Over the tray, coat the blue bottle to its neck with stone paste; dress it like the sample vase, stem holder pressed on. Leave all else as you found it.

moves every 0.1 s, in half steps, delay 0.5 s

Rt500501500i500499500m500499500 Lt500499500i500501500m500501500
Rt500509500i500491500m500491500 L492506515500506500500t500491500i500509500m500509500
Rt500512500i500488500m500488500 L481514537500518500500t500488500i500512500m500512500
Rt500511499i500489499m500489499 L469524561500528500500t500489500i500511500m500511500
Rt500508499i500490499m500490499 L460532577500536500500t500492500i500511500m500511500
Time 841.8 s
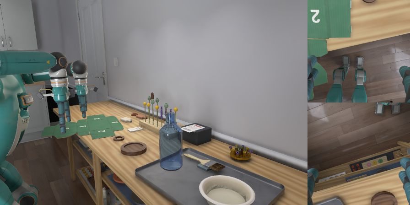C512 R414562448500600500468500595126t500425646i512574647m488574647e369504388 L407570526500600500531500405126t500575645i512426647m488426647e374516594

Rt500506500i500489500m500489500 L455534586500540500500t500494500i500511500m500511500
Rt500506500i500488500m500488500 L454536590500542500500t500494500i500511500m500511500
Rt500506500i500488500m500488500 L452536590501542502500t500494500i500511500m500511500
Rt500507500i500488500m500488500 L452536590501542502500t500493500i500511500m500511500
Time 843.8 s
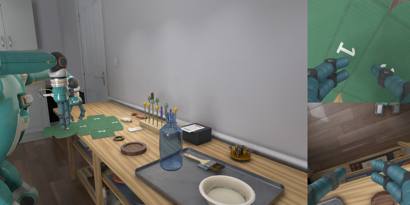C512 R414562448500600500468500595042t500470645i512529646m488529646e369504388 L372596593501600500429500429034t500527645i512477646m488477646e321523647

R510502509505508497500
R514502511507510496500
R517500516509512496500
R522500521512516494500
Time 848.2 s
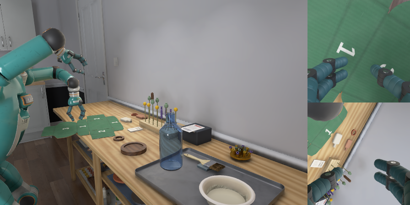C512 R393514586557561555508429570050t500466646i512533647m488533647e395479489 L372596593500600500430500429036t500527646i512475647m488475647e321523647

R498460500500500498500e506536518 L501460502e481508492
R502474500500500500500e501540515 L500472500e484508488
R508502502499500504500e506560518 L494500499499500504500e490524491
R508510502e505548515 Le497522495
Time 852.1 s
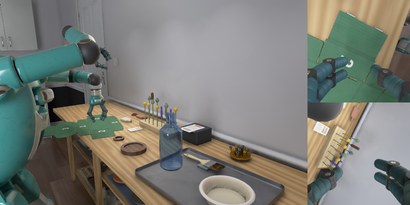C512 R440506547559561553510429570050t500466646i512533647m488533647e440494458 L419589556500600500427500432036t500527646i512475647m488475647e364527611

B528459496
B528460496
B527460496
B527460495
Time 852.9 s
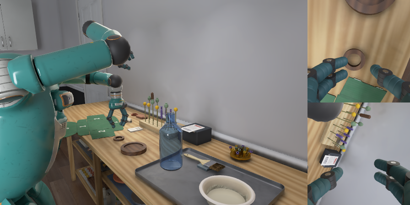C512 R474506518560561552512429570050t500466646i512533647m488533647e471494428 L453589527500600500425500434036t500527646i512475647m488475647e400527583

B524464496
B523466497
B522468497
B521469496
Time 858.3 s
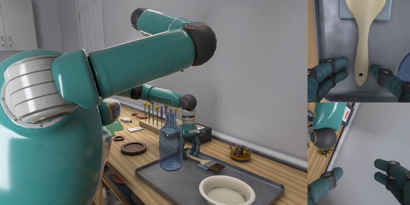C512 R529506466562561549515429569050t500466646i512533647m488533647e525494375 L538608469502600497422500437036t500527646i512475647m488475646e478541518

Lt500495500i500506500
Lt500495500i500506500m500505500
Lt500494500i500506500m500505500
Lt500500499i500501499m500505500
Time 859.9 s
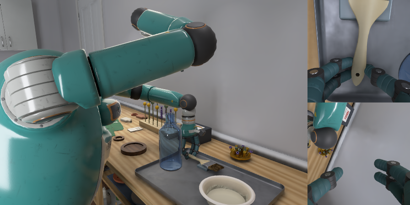C512 R529506466562561549515429569050t500466646i512533647m488533647e525494375 L538608469503600496422500437016t500516645i512484647m488483646e478541518

R465560490 L509422514495496503500
R461568489 L514412528492492506500
R467560492 L520406539488488507500
R475542494 L524402547486488509500
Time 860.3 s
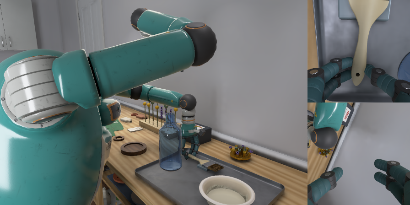C512 R529507466562561549515429569050t500466646i512533647m488533647e525494375 L538607469502600496422499438016t500516645i512485647m488483646e478541518

R486522497 L526402549485486511500
L526402549485486511500
L525402551485486511500
L523402551485486511500
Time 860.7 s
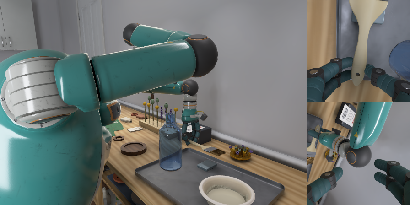C512 R521520464562561549515429569050t500466646i512533647m488533647e526501375 L540590473500600492425495434016t500516645i512485647m488483646e478534520

R500500500 L516402547485484513500e515446487
L505402542483482512500e508432492
L479404530478478515500e486428509
L451414515473476518500e465446525
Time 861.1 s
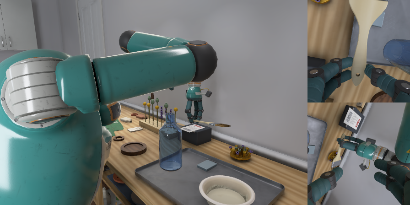C512 R519524463562561549515429569050t500466646i512533647m488533647e526504376 L545569483494598481433482428016t500516645i512485647m488483646e479524521

L423440496473474518500e440478546
L404460480476476517500e417496559
L395484467477478517500e406504558
L395498459477480517500e402504551
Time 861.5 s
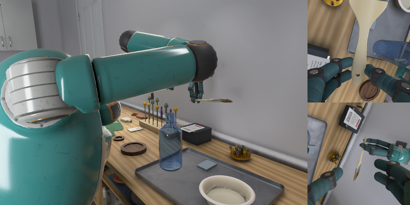C512 R519524463562561549515429569050t500466646i512533647m488533647e526504376 L547547493488594467445466424016t500516645i512485647m488483646e482512519

L397500458478482513500e398494542
L405504459480484514500e404492531
L422504465485488511500e421492521
L444504475490490508500
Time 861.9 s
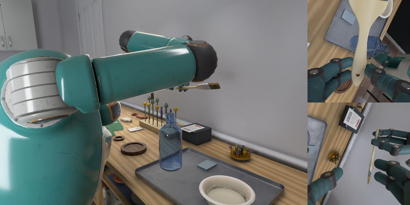C512 R519524463562561549515429569050t500466646i512533647m488533647e526504376 L530535490485584448465446424016t500516645i512485647m488483646e469505528

L470504487
hold
L500502500498500501500
hold
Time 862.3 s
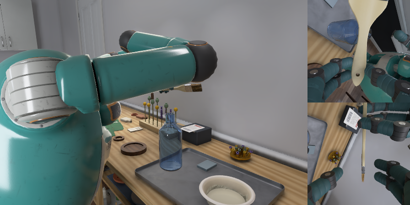C512 R519524463562561549515429569050t500466646i512533647m488533647e526504376 L509534482484574434481432429016t500516645i512485647m488483646e448504537

hold
R514514511499506498500
R528528521495512497500
R533534526495512497500
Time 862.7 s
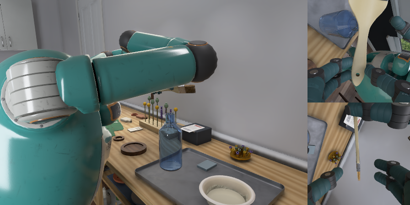C512 R519524463562561549515429569050t500466646i512533647m488533647e526504376 L504535479485571431485430430016t500516645i512485647m488483646e440502539

R533532524497508497500
R530530519
R525524516500502500500
R514514509
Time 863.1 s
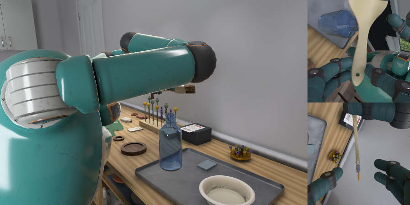C512 R521526464564561546517430569050t500466646i512533647m488533647e526504377 L503535479485571431485429431016t500516645i512485647m488483646e440503539

hold
hold
hold
Rt500505500i500496500m500496500
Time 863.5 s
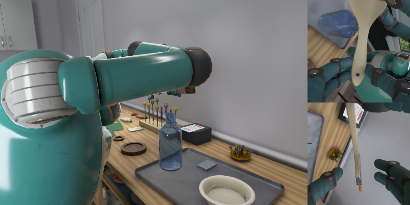C512 R528533469567561542519431570050t500466646i512533647m488533647e524507381 L504535479485571431485429431016t500516645i512485647m488483646e440503539

Ri500495500m500495500
Rt500506500i500495500m500495500
Rt500506500i500495500m500495500
Rt500506500i500495500m500495500
Rt500506500i500495500m500495500
Rt500506500i500495500m500495500
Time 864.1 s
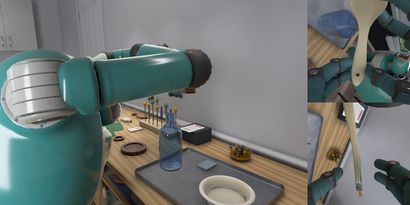C512 R529534470567561541520431570048t500467646i512532647m488532647e524508381 L504535479485571431485429431016t500516645i512485647m488483646e440503539

Rt500506500i500495500m500495500
Rt500506500i500495500m500495500
Rt500506500i500495500m500495500
Rt500506500i500495500m500495500
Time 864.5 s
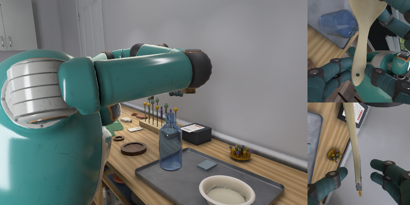C512 R529534470567561541520431570034t500474646i512526647m488526647e524508381 L504535479485571431485429431016t500516645i512485647m488483646e440503539

Rt500506500i500495500m500495500
Rt500506500i500495500m500495500
Rt500506500i500495500m500495500
Rt500506500i500495500m500495500
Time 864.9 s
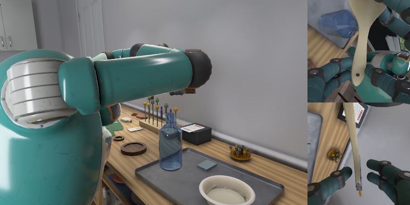C512 R529534470567561541520431570021t500482646i512520647m488520647e524508381 L504535479485571431485429431016t500516645i512485647m488483646e440503539

Rt500501500i500494500m500499500
Rt500512494i500491496m500490496
Rt500523486i500483491m500482491
Rt500531479i500477487m500475487
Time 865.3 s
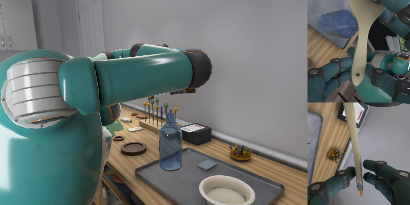C512 R529534470567561541520431570008t500489646i512514647m488514647e524508381 L504535479485571431485429431016t500516645i512485647m488483646e440503539

Rm500476488
Ri500477488m500476488
Rt500529481
hold
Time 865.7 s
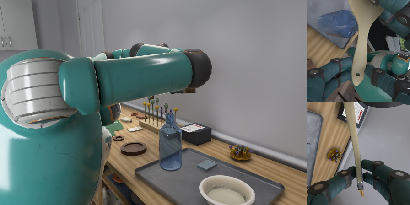C512 R529534470567561541520431570003t500491646i512511647m488512647e524508381 L504535479485571431485429431016t500516645i512485647m488483646e440503539

Lt500490497i500510497m500508497
Lt500497499i500503499m500503499
Lt500501500i500499500m500499500
Lt500502500i500498500m500498500
Lt500503500i500497500m500497500
Lt500504500i500496500m500496500
Lt500511499i500488499m500489500
Lt500514499i500486499m500487500
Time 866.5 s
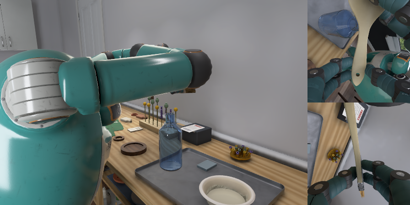C512 R529534470567561541520431570001t500493645i512510646m488511646e524508381 L504535479485571431485429431017t500517646i512484647m488483647e440503539

Lt500511500m500490500
hold
hold
hold
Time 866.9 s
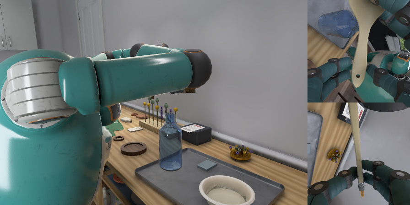C512 R529534470567561541520431570001t500493645i512511646m488511646e524508381 L504535479485571431485429431025t500521646i512480647m488479647e440503539

R501502496500498502500 L501496502
R508512475499494512500e516506465 L505482515
R516524450497488522500 L508470527502500499500
R523534427496480534500 L515470514515502495500
R526542414494476542500 L521482490528502494500
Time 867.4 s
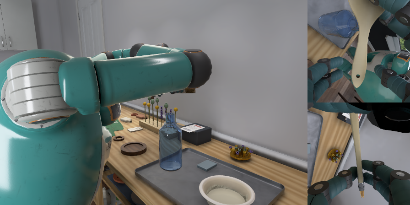C512 R529534470567561541520431570001t500493645i512511646m488511646e524508381 L504535479485571431485429431050t500534646i512467647m488467647e440503539

R528546406494474544500 L525504454541500491500
R528546406494474544500 L525526428548498489500
R528548406493474546500 L526538416552500488500
R528548406493474546500 L524540413552500489500
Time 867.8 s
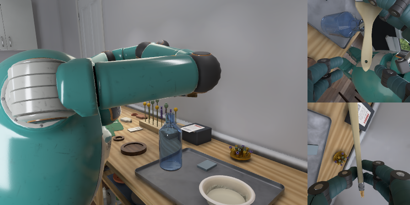C512 R531538463557569544523435572001t500493645i512511646m488511646e528510374 L505531483485572432485431430050t500534646i512467647m488467647e441502538

R528548408493474546500 L523536417548500489500
R528548408493474546500 L522532425546500488500e597482436
R525548409494474544500 L516526442535498492500
R525548409494474544500 L511520460524498493500
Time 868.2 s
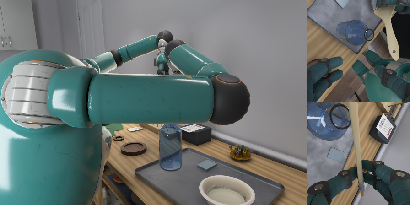C512 R536548443523584549528446580001t500493645i512511646m488511646e533521348 L510533473491590458480457412050t500534646i512467647m488467647e451501536

R525550409493474546500 L506512481513500497500
R527548412494474544500
R526548414494474542500
R523548419495476540500e507502524
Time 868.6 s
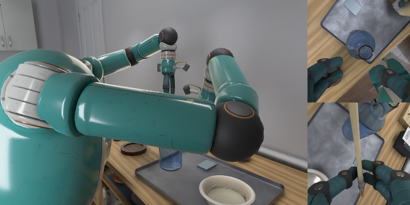C512 R541558423485588545528460587001t500493645i512511646m488511646e531530330 L515541456499600492478492403050t500534646i512467647m488467647e473499524

R519538435494480534500e510488527
R515526454495486523500e510484527
R510512476e505490515
R504504493500498502500e501496506
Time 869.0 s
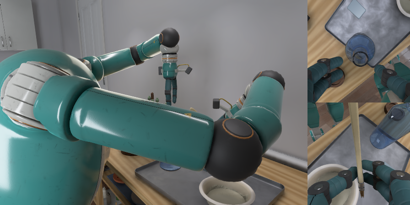C512 R546569403449578536522472593001t500493645i512511646m488511646e528536326 L517543453501600501478501402050t500534646i512467647m488467647e481498517

hold
hold
R502522500e501500502 L499524496
R504542499498500500500e500502508 L499546494
